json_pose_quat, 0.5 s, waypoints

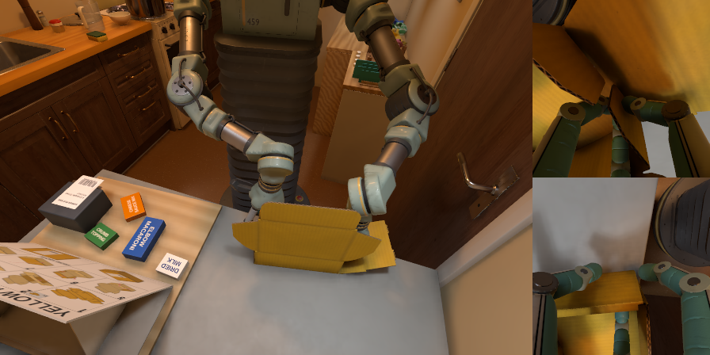R 484 44 35, 0 -13 -99, -82 57 -8, 51, tips 0 -32 145, 26 15 145, -32 19 146. L 558 266 27, 2 -2 -100, 8 100 -1, 0, tips 0 9 143, 5 -5 143, -5 -4 142. Base. Camera 907 101 649, -69 -8 -72, -14 99 3
{"right": {"position": [0.484, 0.044, 0.035], "rotation": [0.030, 0.458, -0.886, 0.058], "gripper": 0.051, "thumb": [0.000, -0.032, 0.145], "index": [0.026, 0.015, 0.145], "middle": [-0.032, 0.019, 0.146]}, "left": {"position": [0.558, 0.266, 0.027], "rotation": [0.009, 0.038, 0.999, -0.007], "gripper": 0.000, "thumb": [0.000, 0.009, 0.143], "index": [0.005, -0.005, 0.143], "middle": [-0.005, -0.004, 0.142]}, "base": [0.000, 0.000, 0.000]}

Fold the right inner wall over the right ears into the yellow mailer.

{"right": {"position": [0.492, 0.045, 0.031], "rotation": [0.052, 0.541, -0.836, 0.082], "gripper": 0.026, "thumb": [0.000, -0.027, 0.145], "index": [0.021, 0.012, 0.145], "middle": [-0.024, 0.014, 0.145]}, "left": {"position": [0.555, 0.268, 0.017], "rotation": [-0.002, 0.038, 0.999, -0.004], "gripper": 0.012, "thumb": [0.000, -0.008, 0.133], "index": [-0.016, 0.009, 0.126], "middle": [0.015, 0.008, 0.125]}}
